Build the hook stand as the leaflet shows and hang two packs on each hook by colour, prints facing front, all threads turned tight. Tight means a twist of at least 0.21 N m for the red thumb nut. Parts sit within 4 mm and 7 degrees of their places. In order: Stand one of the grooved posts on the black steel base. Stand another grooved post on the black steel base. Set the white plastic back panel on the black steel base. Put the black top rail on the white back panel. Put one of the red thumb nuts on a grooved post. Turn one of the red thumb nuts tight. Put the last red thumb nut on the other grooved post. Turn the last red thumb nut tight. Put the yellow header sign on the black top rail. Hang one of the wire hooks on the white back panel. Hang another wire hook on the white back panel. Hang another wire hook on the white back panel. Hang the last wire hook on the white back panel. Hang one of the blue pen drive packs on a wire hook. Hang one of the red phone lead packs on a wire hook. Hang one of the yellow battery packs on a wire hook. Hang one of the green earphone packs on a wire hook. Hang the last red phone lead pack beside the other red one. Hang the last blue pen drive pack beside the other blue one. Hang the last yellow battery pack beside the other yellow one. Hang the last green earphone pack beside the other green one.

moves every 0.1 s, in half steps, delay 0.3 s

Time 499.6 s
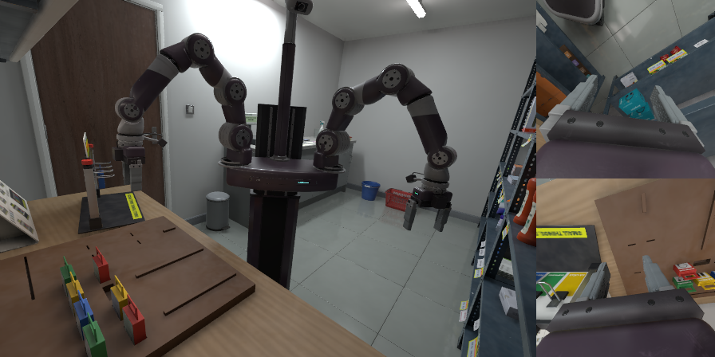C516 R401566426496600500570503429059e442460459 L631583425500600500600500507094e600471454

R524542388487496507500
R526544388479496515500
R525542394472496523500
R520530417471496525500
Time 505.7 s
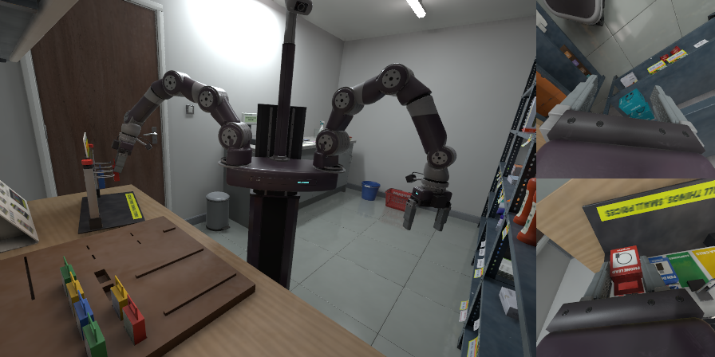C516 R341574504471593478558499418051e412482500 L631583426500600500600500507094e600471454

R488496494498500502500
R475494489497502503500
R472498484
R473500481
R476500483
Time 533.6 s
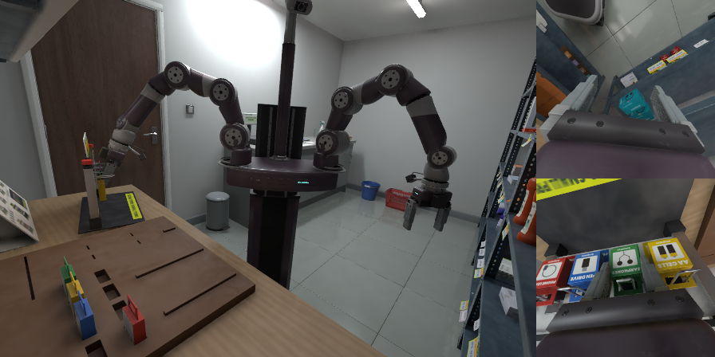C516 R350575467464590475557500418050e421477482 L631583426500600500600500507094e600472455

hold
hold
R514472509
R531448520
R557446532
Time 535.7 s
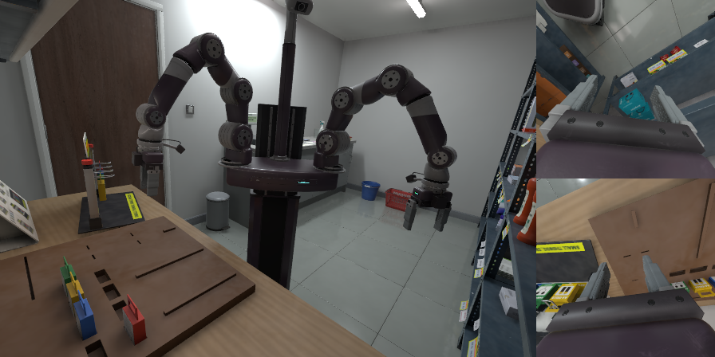C516 R413569427491600500566506425058e449459461 L631583425500600500600500507094e599472455

R542526388497496495500
R544524387493496497500
R546524387492496502500
R547522389489496505500
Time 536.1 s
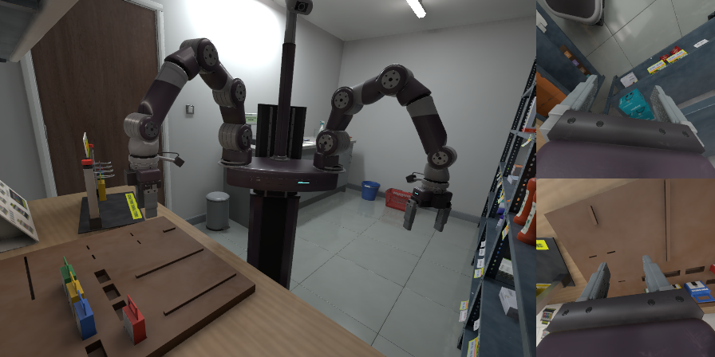C516 R424575399497600503569505428058e449469439 L631583425500600500600500507094e599472455

R549520389483496508500
R551520388480496513500
R555518389477496517500
R557514389470496523500
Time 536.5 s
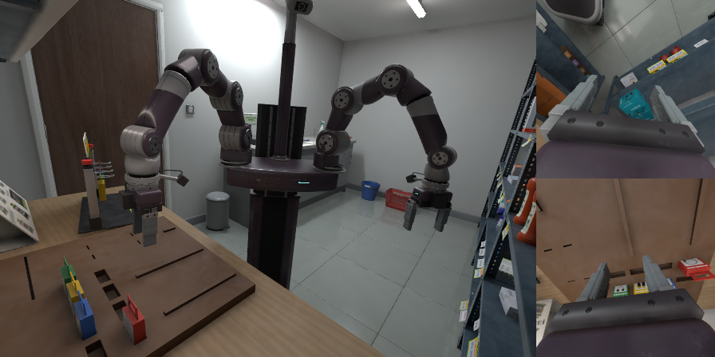C516 R434580375493600497571503430058e454478426 L631583425500600500600500507094e599472455

R557510397469496525500
R549506419472496523500
R536502443477496517500
R518498471
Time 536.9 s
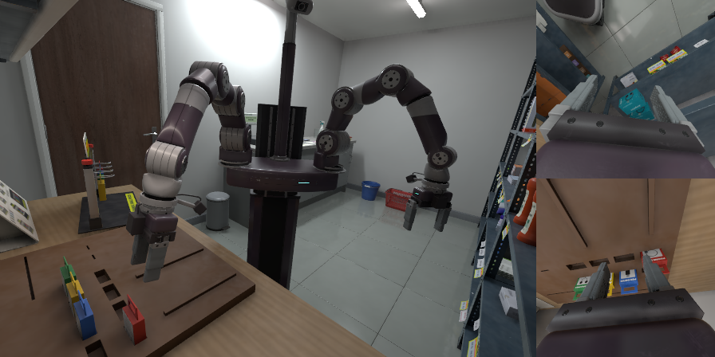C516 R445583354480596481572502431058e462484419 L631583425500600500600500507094e599472455

R505500493494498501500
hold
hold
R500498502
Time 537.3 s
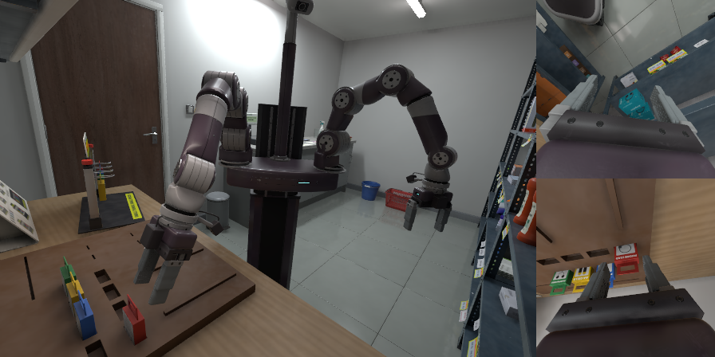C516 R451584343471591470573501432058e470490415 L631583425500600500600500507094e599472455

hold
R496508499
R488528492
R485538487
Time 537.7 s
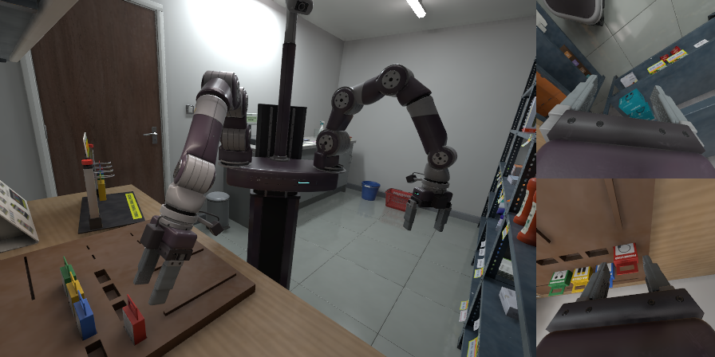C516 R451584343471590468574500432058e470490416 L631583425500600500600500507094e599472455

R485538487
R488534491
R488530492
R490522494
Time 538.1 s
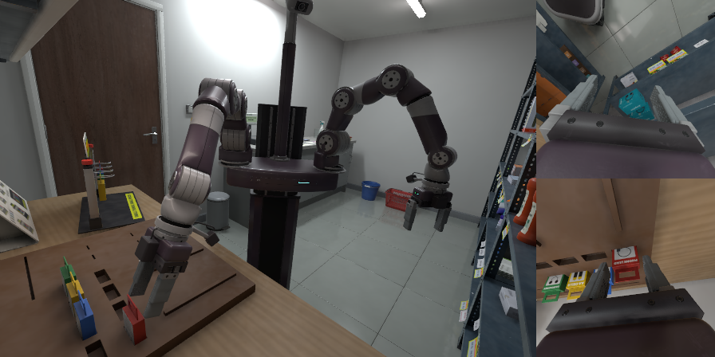C516 R449590341471590469574500432058e469495413 L631583425500600500600500507094e599472455

R495510497
hold
hold
R501498504500500500488
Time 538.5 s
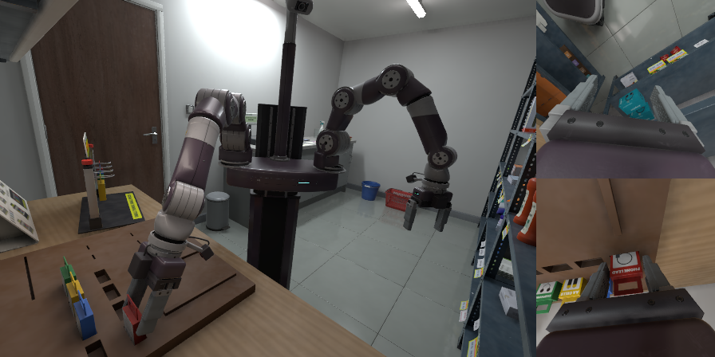C516 R447596339471590469574500432058e467501410 L631583425500600500600500507094e599472455

R498498502
hold
hold
hold
R500498502498500500494
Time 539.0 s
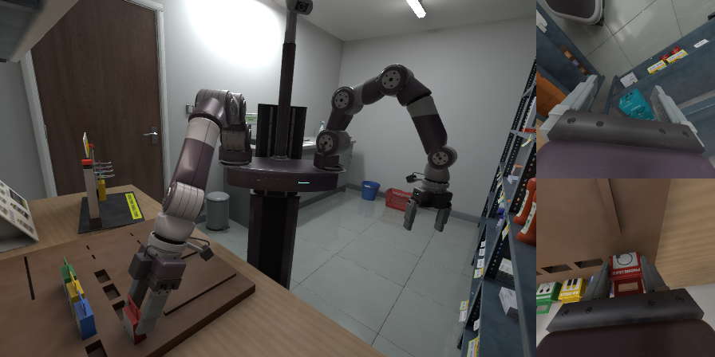C516 R447596339471590469574500432051e467501410 L631583425500600500600500507094e599472455

hold
hold
hold
hold
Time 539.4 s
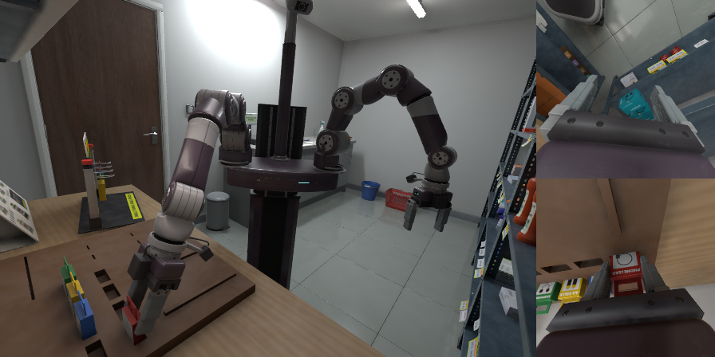C516 R447597338471590468574500432051e467501410 L631583425500600500600500507094e599472455

R498498502
R497498503
hold
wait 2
R498476502
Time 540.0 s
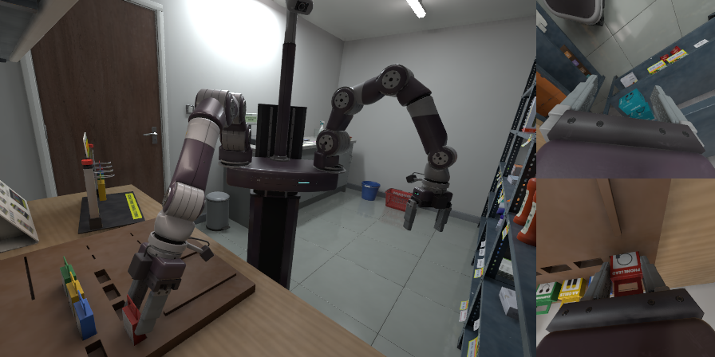C516 R447597339471590468574500432051e467501410 L631583425500600500600500507094e599472455

R498450502
R499432504
R496426511502500498500
R484426537508502492500
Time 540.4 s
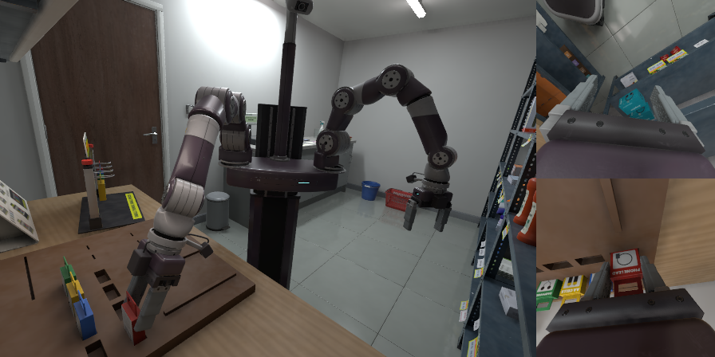C516 R447591339471590468574500432051e467497412 L631583425500600500600500507094e599472455

R468432569515504486500
R457442592519504483500
R452450605521504483500
R451456610521504485500
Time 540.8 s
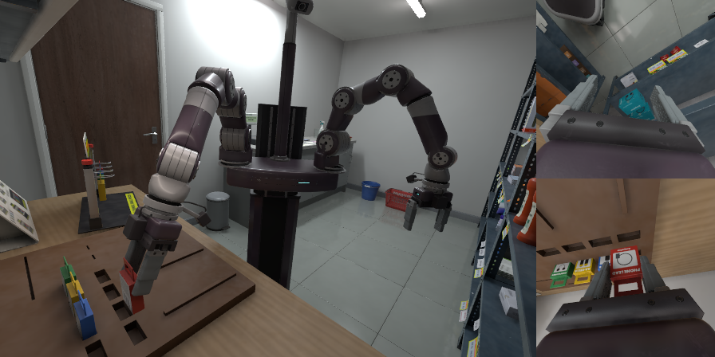C516 R444576347475593473573499432051e464484419 L631584425500600500600500507094e599472455

R450460614519504485500
R450466614516504488500
R450470614514504491500
R450476616513504493500
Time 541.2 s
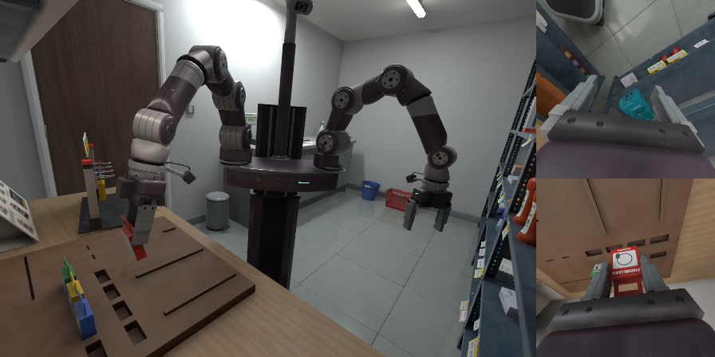C516 R434567367485598485572500430051e459473428 L631583425500600500600500507094e600472455

R449480618509504496500
R446486617506504499500
R446492617504506501500
R446498617501506504500
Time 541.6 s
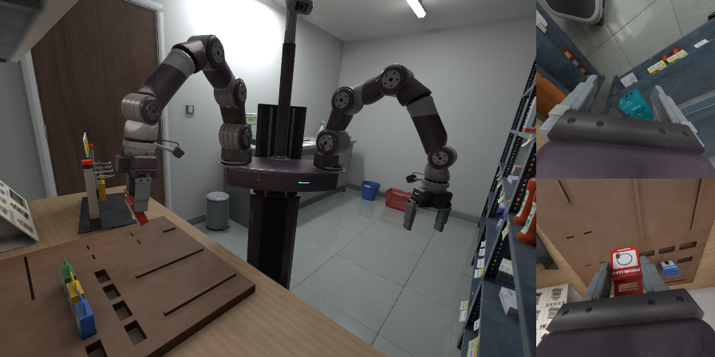C516 R422561394491599493570501428051e452462446 L631583425500600500600500507094e600472455

R444502615499504506500
R442506616497504507500
R442510614496506509500
R441514610494506512500
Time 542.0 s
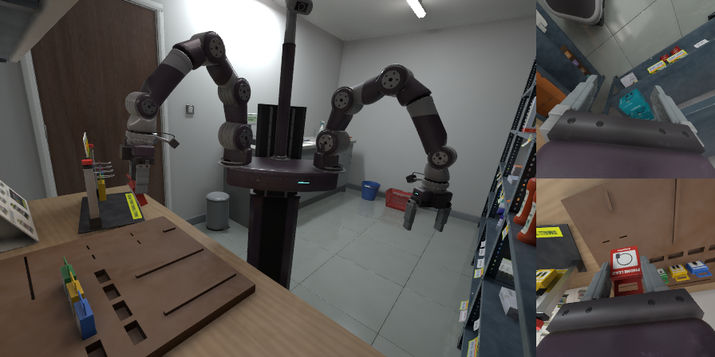C516 R411561416490599493567502426051e451459456 L631583425500600500600500507094e600472455

R441516610494504512500
R436518609492504512500
R434518607492506512500
R434518605492506512500
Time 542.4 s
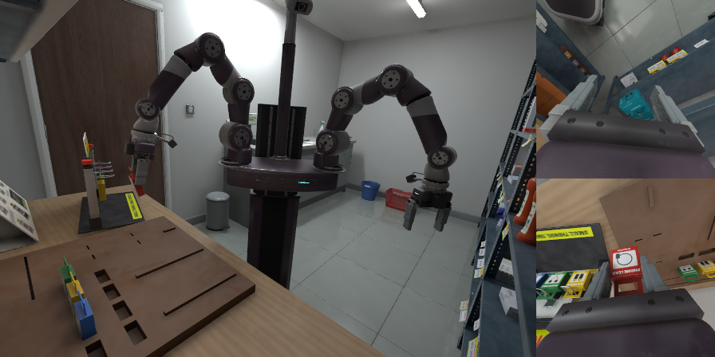C516 R397564442483598487565501424051e448457470 L631583425500600500600500507094e600472455

R432520606492506512500
R427520605494504510500
R427518603494504510500
R426516601494506510500
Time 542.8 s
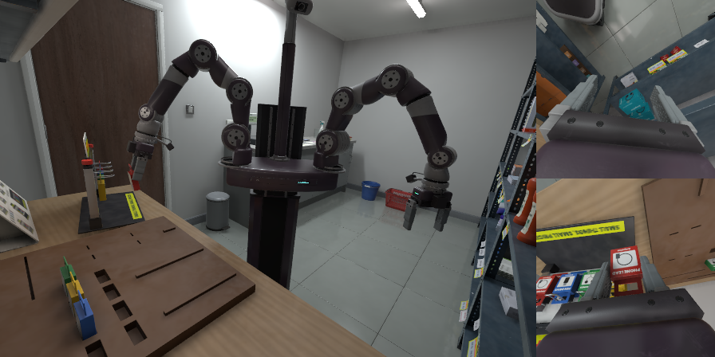C516 R383567461475595481562500422051e443460477 L631583426500600500600500507094e600472455

R424516599496506509500
R421514596497504507500
R421510594497504507500
R420508592497504505500
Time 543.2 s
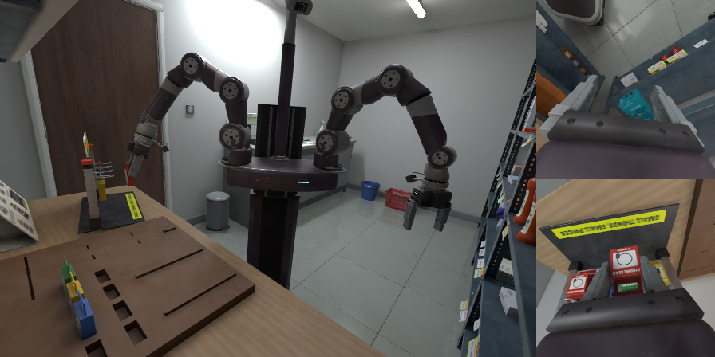C516 R367571483469592476560499420051e433468487 L631583426500600500600500507094e600472455

R423506579499504504500
R438504543
R452502507
R474498494500502502500
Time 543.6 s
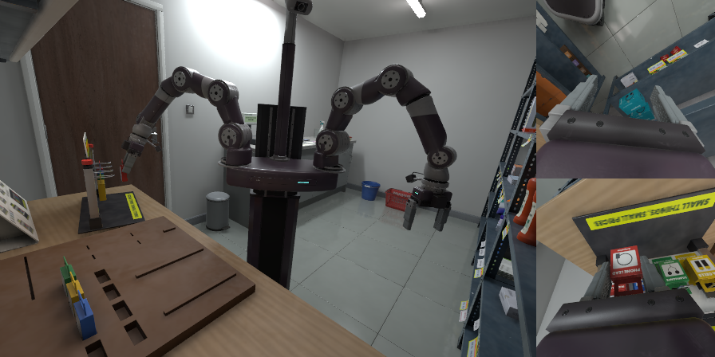C516 R349573502466590474559498419051e421478499 L631583426500600500600500507094e600472455

R493498495
hold
hold
hold
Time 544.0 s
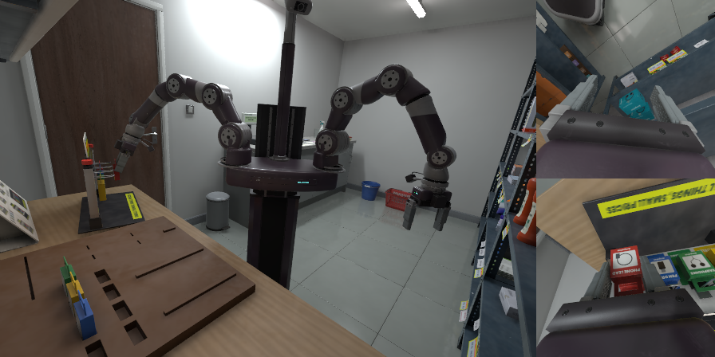C516 R340574505465590475557500418051e415484501 L631583426500600500600500507094e600472455

hold
R502498498
R503498497
hold
hold
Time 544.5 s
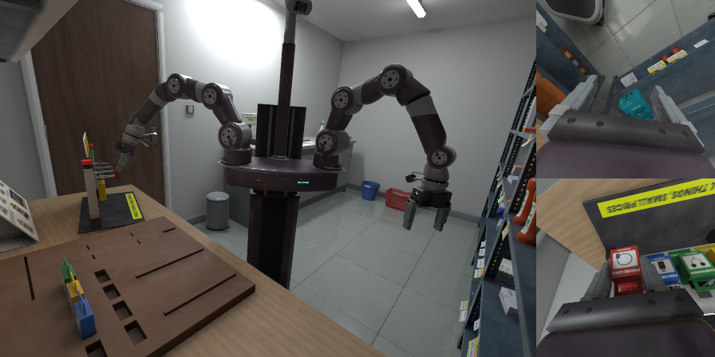C516 R340574505465590475557499418051e415484501 L631583426500600500600500507094e600472455

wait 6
R490498492
R480498484500500502500
R478500483
R478502483
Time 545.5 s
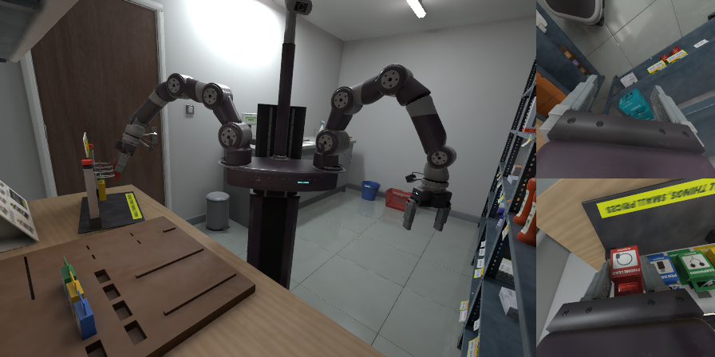C516 R340574505465590475557499418051e414485501 L631583426500600500600500507094e600472455

R480502486
R485502489
R492502494
R499504496
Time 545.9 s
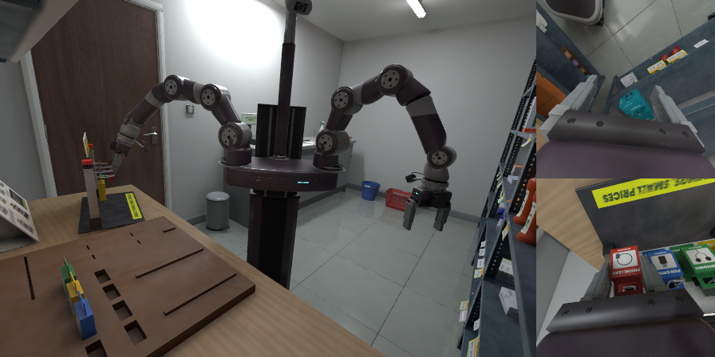C516 R335574501464590475557500418051e411487499 L631583426500600500600500507094e600472455

R502502500
hold
hold
hold
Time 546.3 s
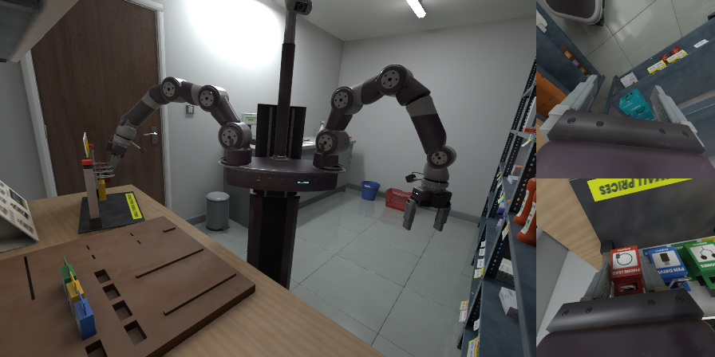C516 R333575500464590475557500418051e411488499 L631583426500600500600500507094e600472455

R502498500500500500510
R502498500500500500508
hold
hold
hold
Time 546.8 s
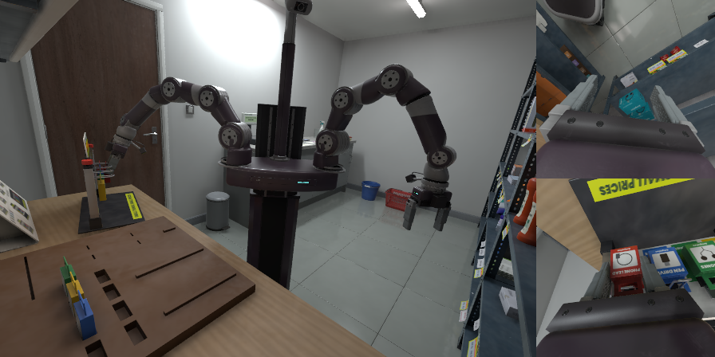C516 R334575500464590475557500418059e411488499 L631583426500600500600500507094e600472455

hold
R514472507
R531448518
R556444528
R577450532
R594450506502498498500
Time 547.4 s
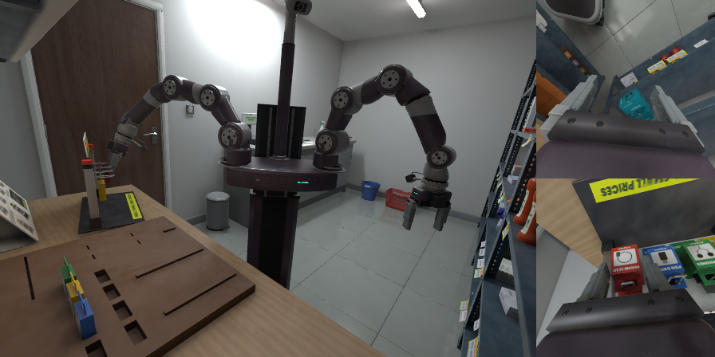C516 R336570502464590475557500418059e414484499 L631583426500600500600500507094e599472455

R601452473503496495500
R604458450506494492500
R603464438508494490500
R599474428511494485500
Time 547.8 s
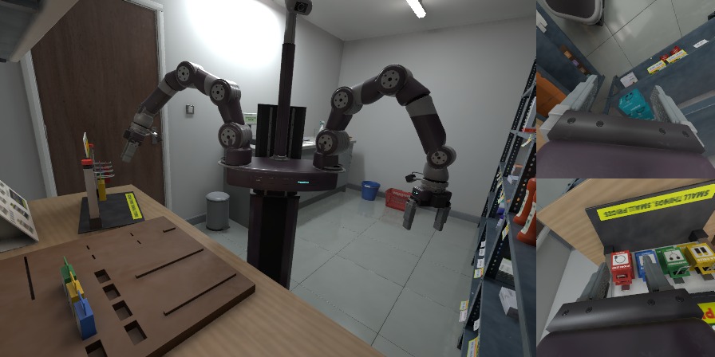C516 R356559503464590476558501418059e430470497 L631583426500600500600500507094e599472455

R595484419513494483500
R587494413513494483500
R580502408514492482500
R572508402514492480500
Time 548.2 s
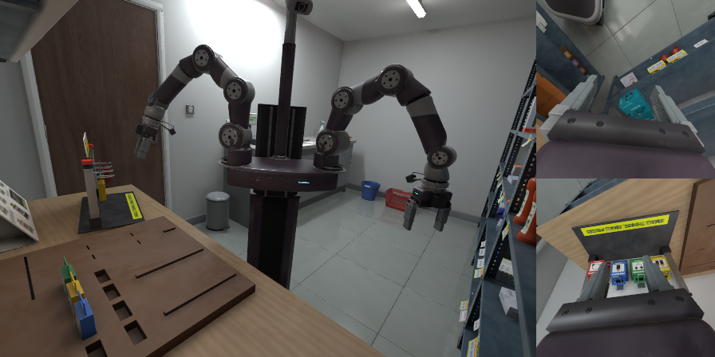C516 R378554488472594483561503421059e447459487 L631583426500600500600500507094e599472455

R567514397512494481500
R560522394511496483500
R554524394509496486500
R549528389509494486500
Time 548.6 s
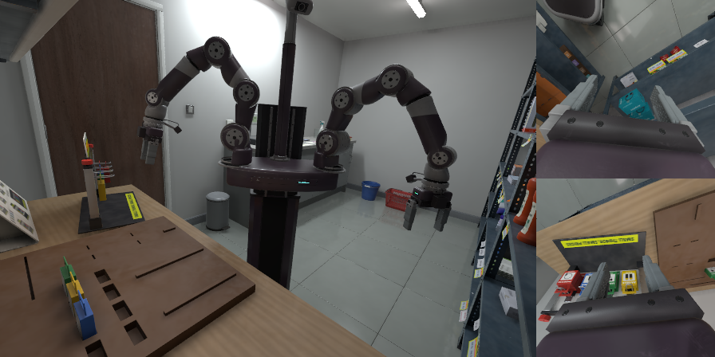C516 R394556467485599493565505424059e455456479 L631583426500600500600500507094e599472455

R544530387506494488500
R540532388502496491500
R538532389501496494500
R536532385499496494500
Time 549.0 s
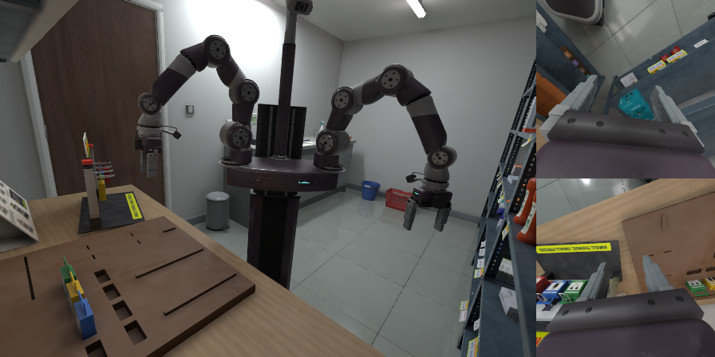C516 R404561447493600501567505426059e453457472 L631583426500600500600500507094e599472455

R531532384497496497500
R529532383494496499500
R529530383492496502500
R529530383489496505500
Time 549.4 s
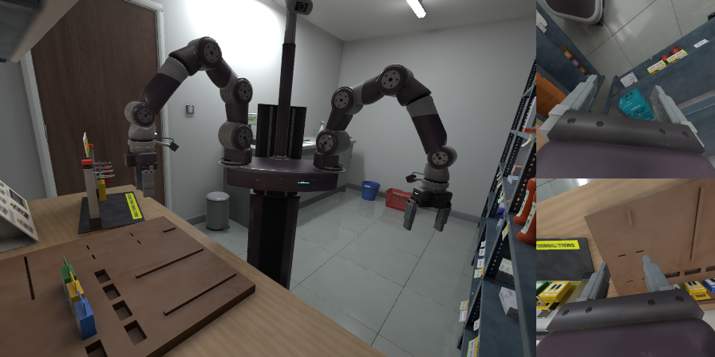C516 R412568422497600503569504428059e448462458 L631583425500600500600500507094e599472455

R528530381487496507500
R526528379484496510500
R524526378482496512500
R524524378479496515500
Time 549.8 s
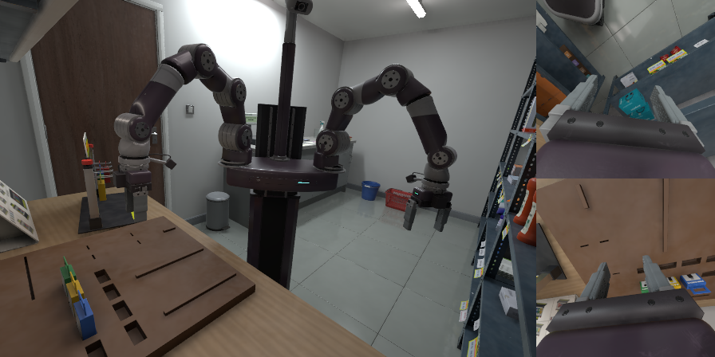C516 R418575396494600499571503429059e447470442 L631583425500600500600500507094e599472455

R523520376477496515500
R524518378475496518500
R523516384474498520500
R520510407477498517500
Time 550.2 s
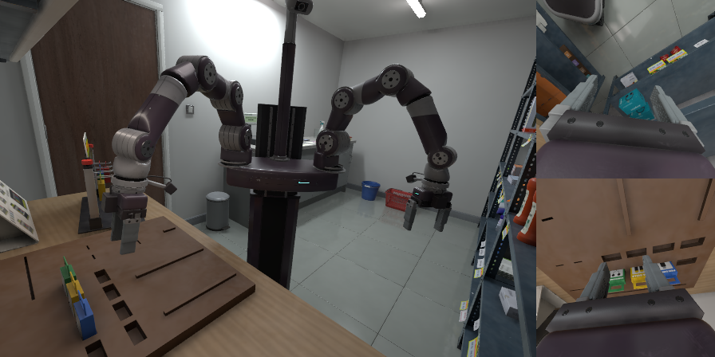C516 R424580369485598486572502431059e450480429 L631583425500600500600500507094e599472455

R514504435483498514500
R507500466490498508500
hold
hold
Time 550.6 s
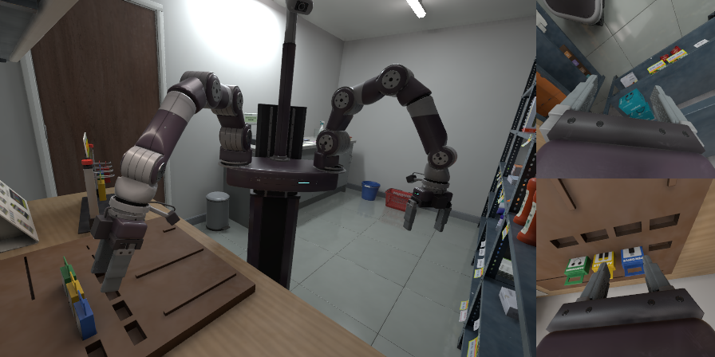C516 R428584345471591471573501432059e457492418 L631583425500600500600500507094e599472455

hold
hold
hold
R498500502
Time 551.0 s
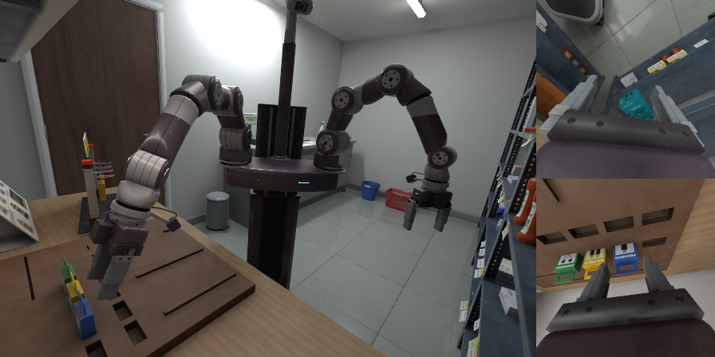C516 R429584344470590469573501432059e458493417 L631583425500600500600500507094e599472455

R497500505
R497498505
hold
hold
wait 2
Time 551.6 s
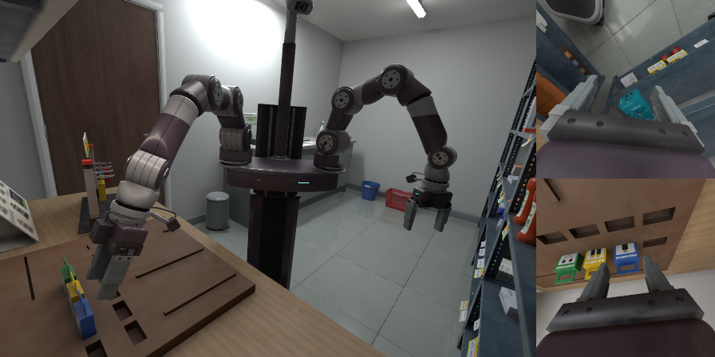C516 R428584344470590469573501432059e457493417 L631583425500600500600500507094e599472455

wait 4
R492518494
R487536487
R485542487
R487538489498500498500
R490532490
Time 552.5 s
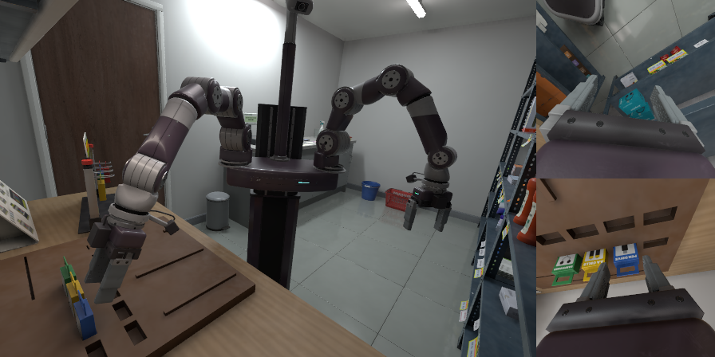C516 R427588342470590469573501432059e456497415 L631583425500600500600500507094e599472455

R490526492
R493516497
hold
hold
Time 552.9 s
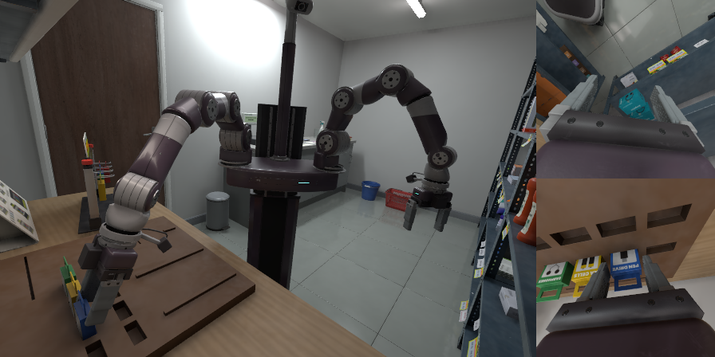C516 R425595340471590469573500432059e455502413 L631583425500600500600500507094e599472455

R500498502500500500488
hold
hold
R498500502
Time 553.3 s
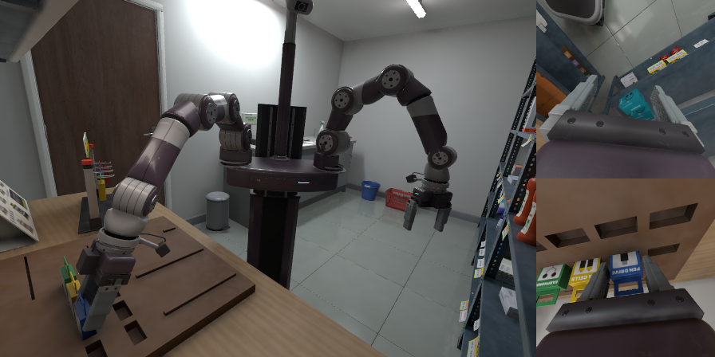C516 R424596339471590468573500432057e454505412 L631583425500600500600500507094e599472455

hold
R498500502500500500495
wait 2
R498478502
R500452502
R502430502
R508420506502500498500
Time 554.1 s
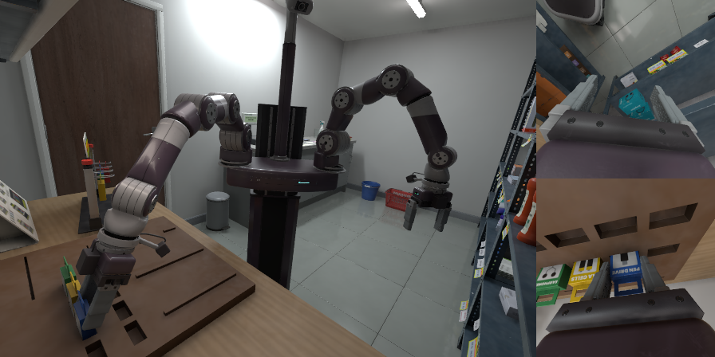C516 R424596339471590468573500432051e454505412 L631583425500600500600500507094e599472455

R532416522510502492500
R558420540519506483500
R568426565524508480500
R561434589526508480500
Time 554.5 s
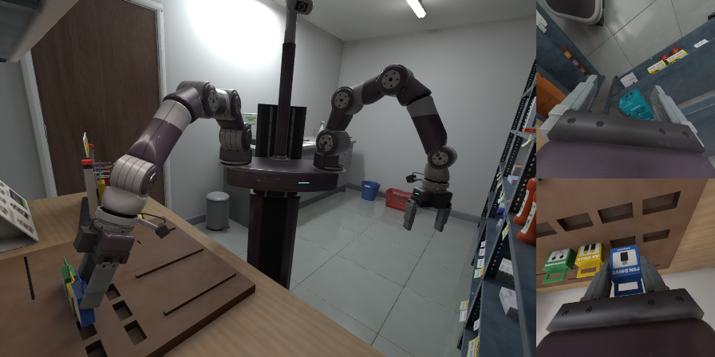C516 R425583340472590468573499432051e455495415 L631583425500600500600500507094e599472455

R537446609523510483500
R513460620517510486500
R489472625512508491500
R471484625509506496500
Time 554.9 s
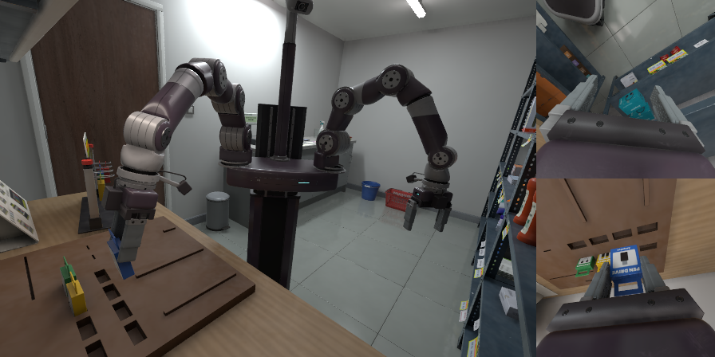C516 R438567354482597484570501429051e460480423 L631583425500600500600500507094e599472455

R458492622506506499500
R451496618502506502500
R444500615501506504500
R440504614499504506500
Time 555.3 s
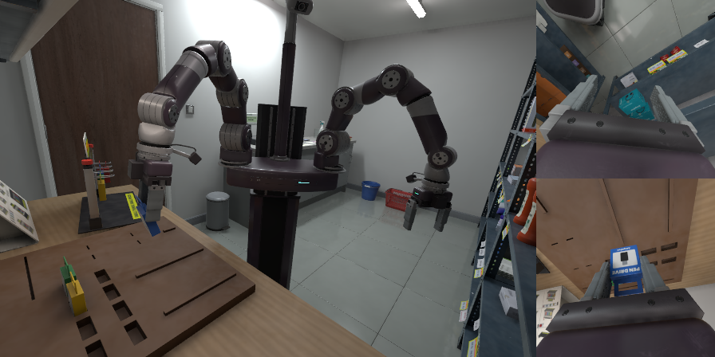C516 R436561380488599493566503425051e459467439 L631583426500600500600500507094e600472455

R435508611497504507500
R432508608497504507500
R430510608497504507500
R429512604496504509500
